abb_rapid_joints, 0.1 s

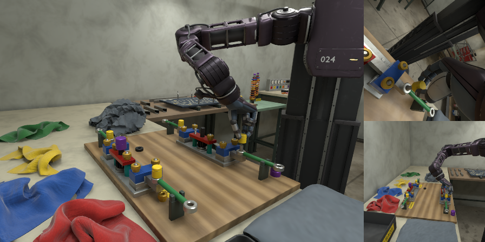R joints 62 77 -89 118 113 -73 -124, 284 -231 123, 13 22 -97, -87 50 0, 15, tips 13 25 104, 20 53 105, 5 52 105, -9 36 47, -18 35 43. Torso joints 731. Base. Camera 928 -140 319, -89 -39 -25, -41 91 3
MoveAbsJ [62.1,76.6,-89.0,117.8,112.6,-72.8,-124.1], vmax, fine, tool0;
g_MoveTo 14.7;
Set_thumb [12.8,25.1,104.1];
Set_index [20.2,52.5,105.2];
Set_middle [5.1,52.3,105.1];
Set_ring [-8.8,35.9,46.8];
Set_little [-18.1,34.8,42.5];
Set_torso [731.2];
Set_base [0.0,0.0,0.0];

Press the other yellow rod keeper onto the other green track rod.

MoveAbsJ [62.1,76.4,-89.0,117.4,113.0,-73.2,-124.5], vmax, fine, tool0;
g_MoveTo 0.0;
Set_thumb [13.9,40.4,99.1];
Set_index [19.1,44.4,102.2];
Set_middle [5.3,45.2,102.1];
Set_ring [-8.6,35.8,46.7];
Set_little [-17.5,34.0,43.2];
